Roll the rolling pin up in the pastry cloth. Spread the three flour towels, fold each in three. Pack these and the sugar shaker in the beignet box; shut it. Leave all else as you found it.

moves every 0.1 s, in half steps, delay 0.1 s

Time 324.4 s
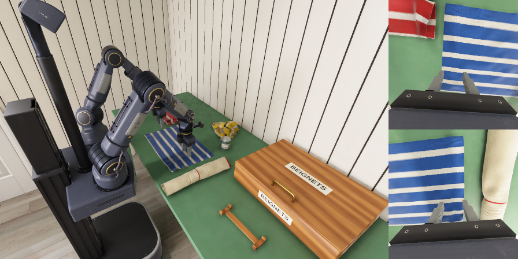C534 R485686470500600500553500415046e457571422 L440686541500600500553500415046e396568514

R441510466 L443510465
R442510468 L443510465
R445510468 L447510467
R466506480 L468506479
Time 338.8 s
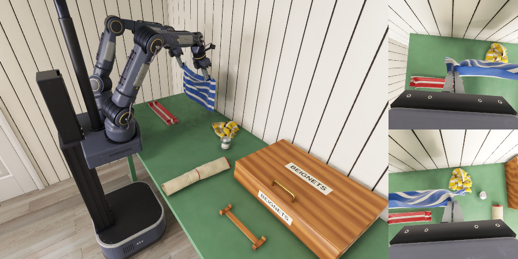C534 R516608553529594518553500415003e452542483 L475608617529594518553500415003e390539572

B529546500
B525539500
B520532501
B515524501
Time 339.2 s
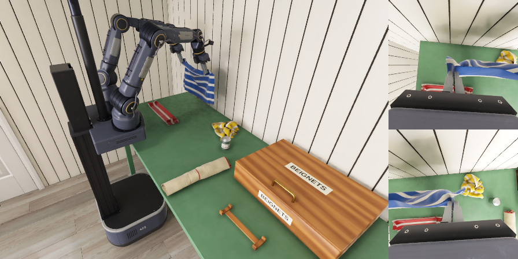C534 R515608576529594518553500415003e452542504 L475608640529594518553499415003e390539593

B509515500
hold
hold
hold
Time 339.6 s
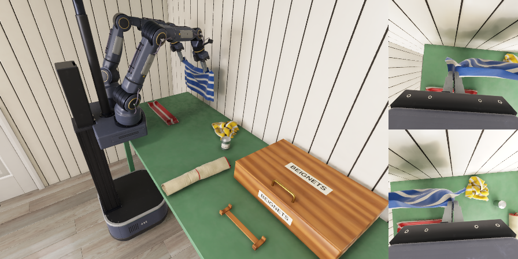C534 R515608582529594518553500415003e452542508 L474608647529594518553499415003e389539598

B500501500
hold
hold
hold
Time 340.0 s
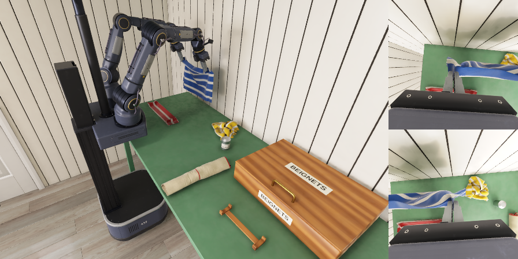C534 R515608582529594518553500415003e452542509 L475608646529594518553500415003e390539598

hold
hold
R491514509 L491516511
R485532521 L483532524
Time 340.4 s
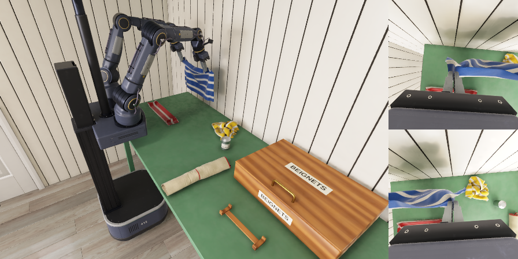C534 R515608582529594518553500415003e452543509 L474608646529594518553500415003e390539598

R481540528 L479538530
R482538526 L481536528
R482536523 L483536527
R483538524 L482538526
